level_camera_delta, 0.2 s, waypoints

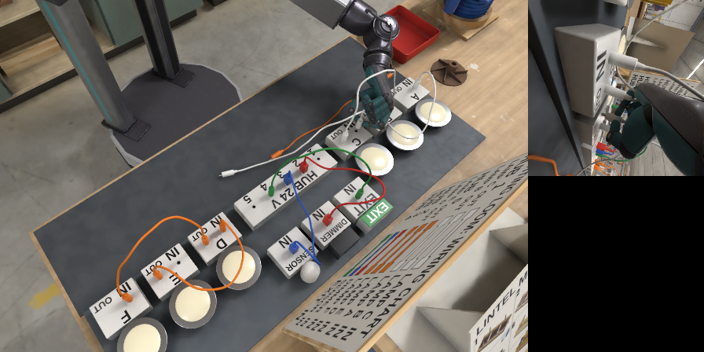R 228 703 533, -68 44 -59, 64 -4 -77, 0, tips 17 36 104, 20 58 104, 7 33 70, -8 29 66, -17 29 61. Base. Camera 769, 1 87 49, 100 -1 0

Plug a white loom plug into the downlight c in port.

R499501500500500501500t502508495i501492495m500500500r499500497l502501502 B500500500
